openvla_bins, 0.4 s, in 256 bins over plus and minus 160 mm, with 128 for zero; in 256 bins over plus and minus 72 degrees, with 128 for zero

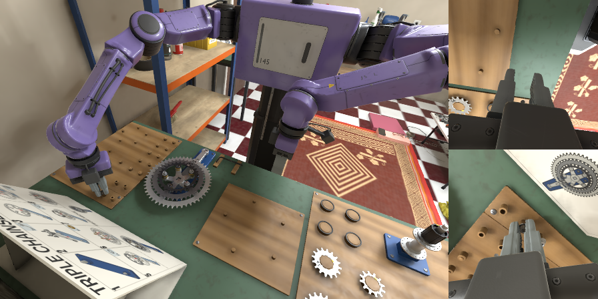R -362 118 611, -8 75 66, -88 26 -40, 9. L 159 48 605, -8 75 66, 42 -57 71, 24. Base. Camera 546, 8 -75 -65

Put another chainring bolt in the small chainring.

133 102 106 132 94 99 0 128 128 128 128 128 128 65 128 128 128
